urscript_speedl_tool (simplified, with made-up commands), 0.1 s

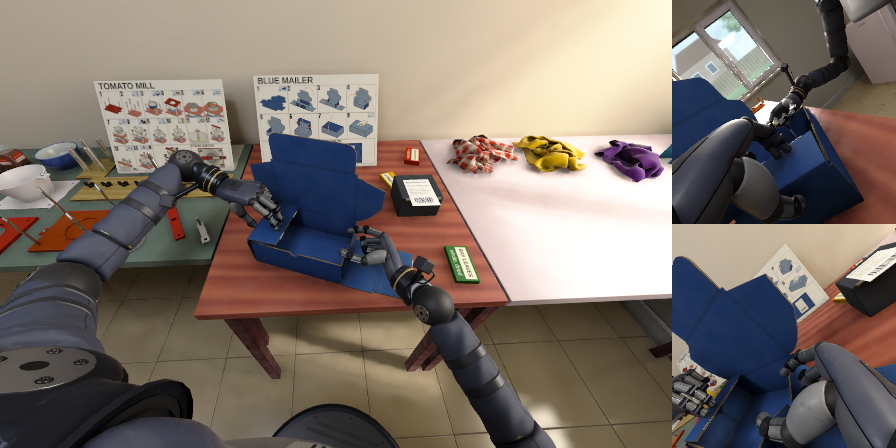R 31 456 369, -94 16 31, 31 -4 95, 35, tips 25 14 123, 19 82 126, 6 45 62, -10 42 56, -22 41 51. L -169 441 414, 45 88 -14, -84 47 27, 53, tips 15 -11 125, 24 -79 125, 6 -79 125, -10 -40 66, -22 -39 60. Base. Camera 523, 0 73 69, 100 0 0

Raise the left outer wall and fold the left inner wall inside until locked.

right: speedl(in_tool([0.000, 0.000, 0.000, 0.00, 0.00, 0.00]), a=5)
right: rq_move(202)
right: set_thumb([0.000, 0.000, 0.000])
right: set_index([0.000, 0.000, 0.000])
right: set_middle([0.000, 0.000, 0.000])
right: set_ring([0.000, 0.000, 0.000])
right: set_little([0.000, 0.000, 0.000])
left: speedl(in_tool([0.002, -0.014, 0.010, -0.54, 0.04, -0.03]), a=5)
left: rq_move(150)
left: set_thumb([0.000, 0.000, 0.000])
left: set_index([0.000, 0.000, 0.000])
left: set_middle([0.000, 0.000, 0.000])
left: set_ring([0.000, 0.000, 0.000])
left: set_little([0.000, 0.000, 0.000])
set_base([0.000, 0.000, 0.00])
